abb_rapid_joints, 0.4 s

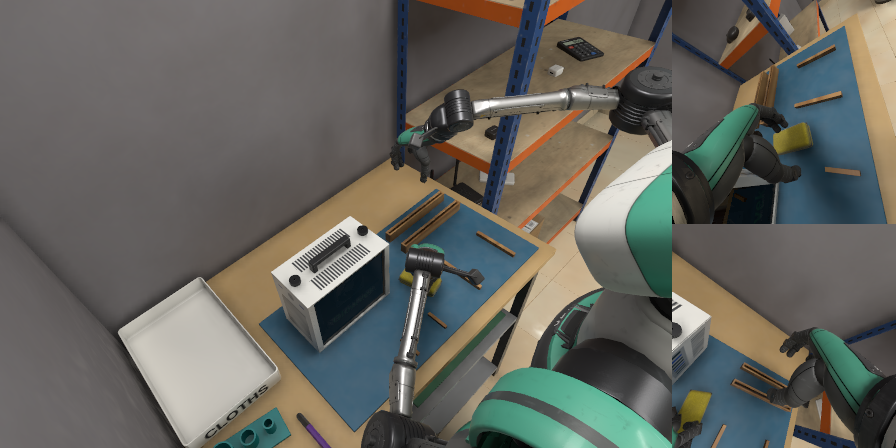R joints 101 56 -99 102 -114 65 -124, 559 -226 288, -2 0 -100, 100 -6 -2, 62, tips 15 8 124, 24 85 126, 7 85 125, -10 41 66, -22 39 59. L joints 35 11 -58 97 32 -66 -4, 411 -120 96, 9 3 -100, -43 90 -1, 66, tips 15 -7 124, 24 -87 126, 6 -87 125, -10 -40 66, -21 -39 60. Torso joints 345. Base. Camera 67 414 957, 54 -43 -72, -69 -71 -10
T_ROB_R: MoveAbsJ [101.4,56.4,-98.7,102.3,-114.3,65.3,-124.2], vmax, fine, tool0;
T_ROB_R: g_MoveTo 62.2;
T_ROB_R: Set_thumb [15.2,8.1,124.4];
T_ROB_R: Set_index [23.5,85.2,125.5];
T_ROB_R: Set_middle [6.5,85.4,125.4];
T_ROB_R: Set_ring [-9.8,40.6,65.9];
T_ROB_R: Set_little [-21.7,39.0,59.1];
T_ROB_L: MoveAbsJ [35.2,10.9,-58.3,96.8,31.7,-66.4,-4.2], vmax, fine, tool0;
T_ROB_L: g_MoveTo 65.6;
T_ROB_L: Set_thumb [14.6,-6.5,124.4];
T_ROB_L: Set_index [24.2,-87.3,125.5];
T_ROB_L: Set_middle [6.0,-86.9,125.1];
T_ROB_L: Set_ring [-9.7,-39.7,65.7];
T_ROB_L: Set_little [-21.4,-39.2,59.6];
Set_torso [345.1];
Set_base [0.0,0.0,0.0];

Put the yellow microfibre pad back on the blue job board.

T_ROB_R: g_MoveTo 62.1;
T_ROB_R: Set_thumb [15.1,8.5,124.3];
T_ROB_R: Set_index [23.6,85.1,125.5];
T_ROB_R: Set_middle [6.5,85.6,125.5];
T_ROB_R: Set_ring [-9.9,40.6,65.5];
T_ROB_R: Set_little [-21.5,39.0,59.2];
T_ROB_L: MoveAbsJ [24.5,18.4,-56.5,115.9,19.7,-75.2,14.9], vmax, fine, tool0;
T_ROB_L: g_MoveTo 65.5;
T_ROB_L: Set_thumb [14.6,-6.3,124.4];
T_ROB_L: Set_index [24.1,-87.6,125.5];
T_ROB_L: Set_middle [5.9,-86.6,125.1];
T_ROB_L: Set_ring [-9.7,-39.7,65.8];
T_ROB_L: Set_little [-21.2,-39.2,59.7];
Set_base [0.0,0.1,0.0];
